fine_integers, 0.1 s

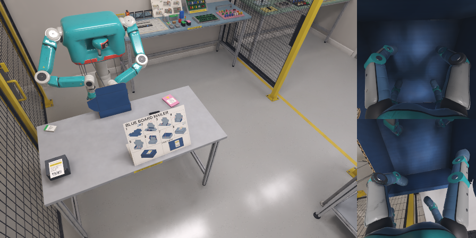R 360 -139 921, 4 1 -100, 54 -84 1, 47, tips 0 -30 111, 90 0 114, 0 30 110, -88 0 115. L 393 10 865, 0 0 -100, 74 67 0, 100, tips 0 56 123, 56 0 123, 0 -57 123, -56 0 123. Base. Camera 1775 -200 2185, -59 33 -74, 44 90 5
35959,-13881,92126,30092,8910,604,4704,0,-3000,11120,8994,0,11397,0,3043,11005,-8771,0,11486,39304,1040,86470,-12805,-28682,29,9971,0,5640,12309,5563,0,12309,0,-5671,12280,-5565,0,12314,0,0,0

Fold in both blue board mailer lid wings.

35877,-15904,94869,29527,10118,-316,4671,0,-3006,11119,9458,0,11028,0,3040,11066,-9487,0,10980,39065,1186,85407,-12838,-28589,22,9943,0,5605,12349,4758,0,12412,0,-5637,12284,-5113,0,12439,-3,1,5
